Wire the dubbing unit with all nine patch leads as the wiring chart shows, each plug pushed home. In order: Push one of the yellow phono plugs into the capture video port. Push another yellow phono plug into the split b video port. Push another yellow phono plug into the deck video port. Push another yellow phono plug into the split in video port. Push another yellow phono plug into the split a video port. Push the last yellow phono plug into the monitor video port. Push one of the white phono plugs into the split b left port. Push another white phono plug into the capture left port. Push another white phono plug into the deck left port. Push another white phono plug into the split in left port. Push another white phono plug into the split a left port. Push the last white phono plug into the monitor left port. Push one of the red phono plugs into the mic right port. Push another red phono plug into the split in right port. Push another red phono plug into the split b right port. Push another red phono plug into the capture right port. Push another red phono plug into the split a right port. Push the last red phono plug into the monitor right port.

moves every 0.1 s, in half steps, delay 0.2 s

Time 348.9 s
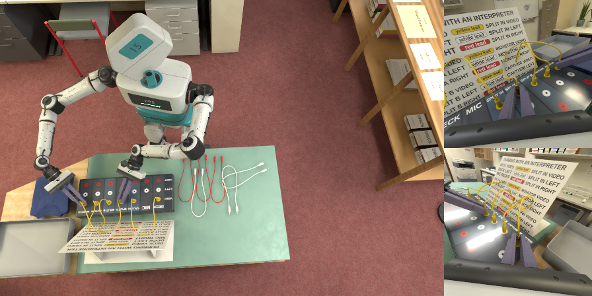C568 R344851322563546438430499428011e300816438 L387851327462547420410500543011e478784369

R502508499 L501508502
R502500499 L501500502
L501498502
hold
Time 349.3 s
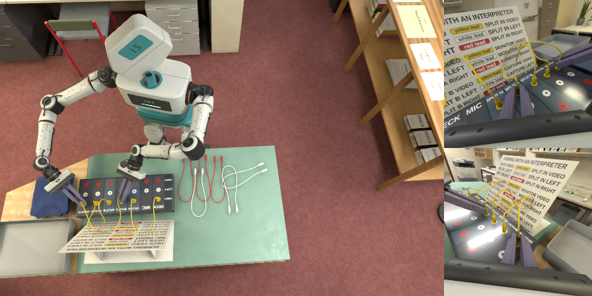C568 R344851322563548439431500428011e300815438 L387851327463550422410500543011e479783370

R500498500
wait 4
R501496502
hold
hold
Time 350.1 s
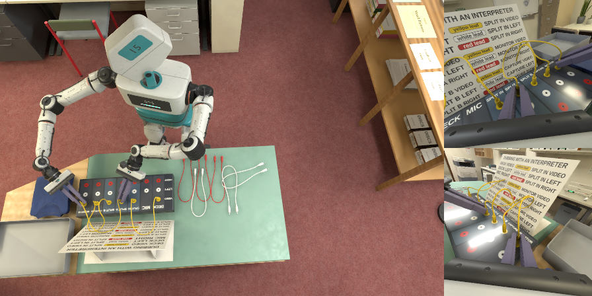C568 R344851322563548439431500428011e300815438 L387851327463551422410500543011e479783370

R501496502499500498515 L501498502500500500515
hold
hold
hold
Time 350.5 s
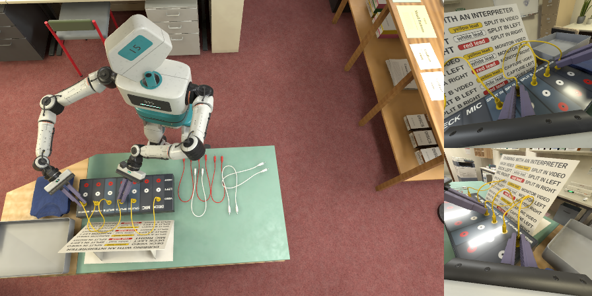C568 R344851322563548439431500428011e300815438 L387851327463551422410500543011e479783370

hold
hold
hold
hold
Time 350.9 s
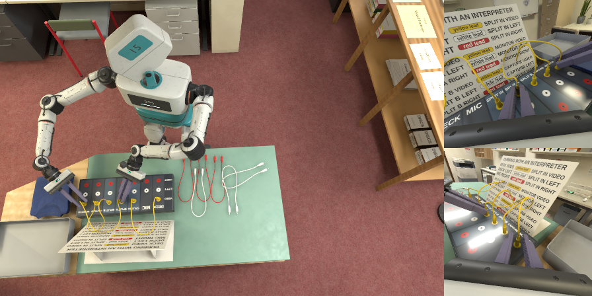C568 R344850322563548439431500428026e300815438 L387851327463551422410500543012e479783370

hold
hold
R497498502 L502498506
R491494508 L506492513e502486503
R482480519 L513480523502500499500e507474507
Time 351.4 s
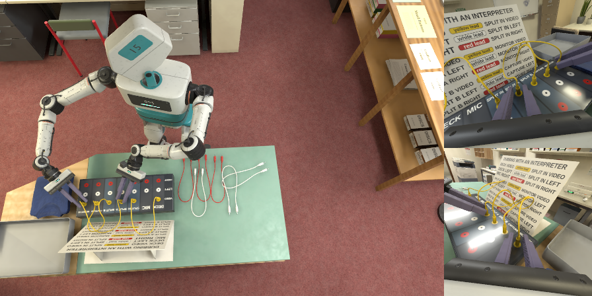C568 R343850322563548439431500428026e300815438 L388851328463551422410500543026e479783370

R473466528 L518466534505498497500
R470448527 L518448538511496495500
R475432524 L517434532521492491500
R481420518 L518428524526490488500
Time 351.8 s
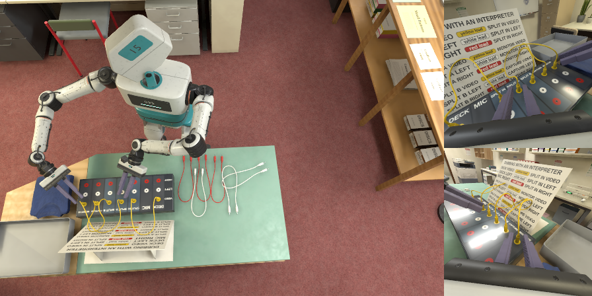C568 R338841328563548439430500428026e297812444 L392841335466556425409500541026e482775372

R486418514 L520428523530490487500e515442526
R489430509 L532442522533490488500
R494450506 L550464525533490488500
R497472502 L570492526534490490500
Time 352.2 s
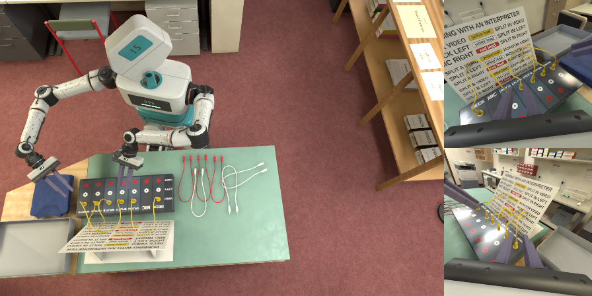C568 R335826331563548439431500428026e296806446 L396828339476573436406500535026e486763377

L584512526534490490500
L593522527534490490500
L595524528534490490500
R500500500 L595524528534490490500
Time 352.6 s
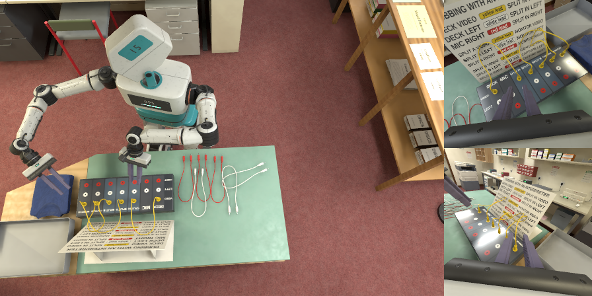C568 R334822331563548439431500428026e296805446 L414829345486588455404500528026e498764377

L595524528535490491500e560516508
L596524530535488491500
L595524531535488491500
L593526532535490491500
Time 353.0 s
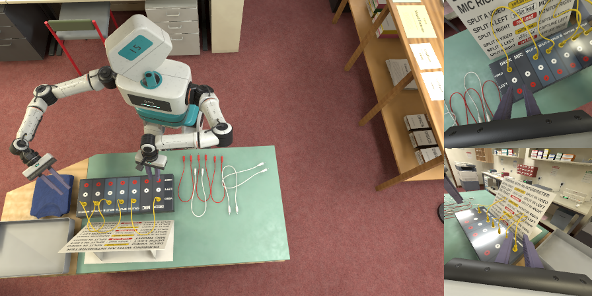C568 R334822331563548439431500428026e296805446 L438834353496598482402499520026e513768379

L591526533535490491500
L591526536536490493500
L590526534534490494500
L590526534534490494500
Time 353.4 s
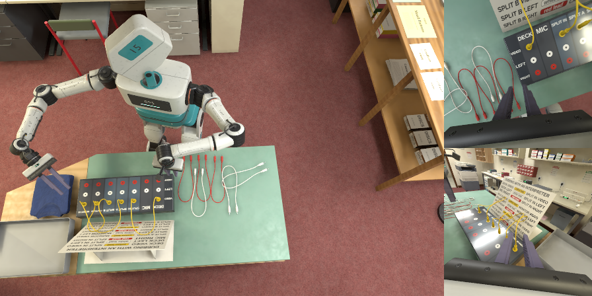C568 R334822331563548439431500428026e296805446 L458840360501600509401499512026e526775382

L588524535536490496500
L584524533534490497500e544526526
L579524532532490498500
L563524526528492498500
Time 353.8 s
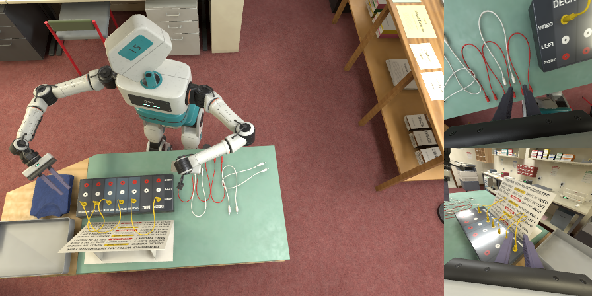C568 R334822331563548439431500428026e296805446 L477845368501594534400499504026e537782388

L541528518523494499500
L521526510518496498500
L508518504511498498500
L501510502
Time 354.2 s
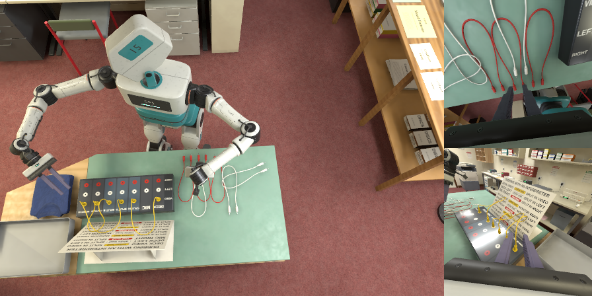C568 R334822331563548439431500428026e296805446 L485850371499587548400499500026e541787390

hold
hold
hold
hold
hold
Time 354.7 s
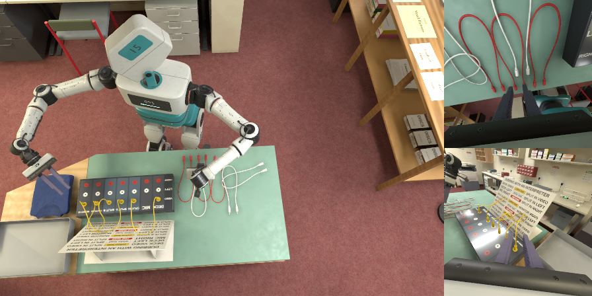C568 R334822331563548439431500428026e296805446 L485851371500587550400500500026e540788389

hold
R500502500
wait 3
L499510513500500500489
L496524527500500500474
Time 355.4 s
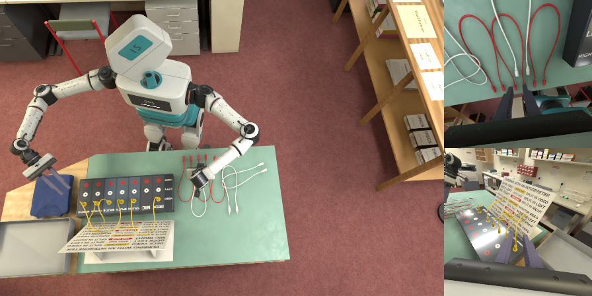C568 R334823331563548439431500428026e296805446 L485851371500587550400500500026e540788389

L496544541
L498560547502500499500
L498560537
L498552523
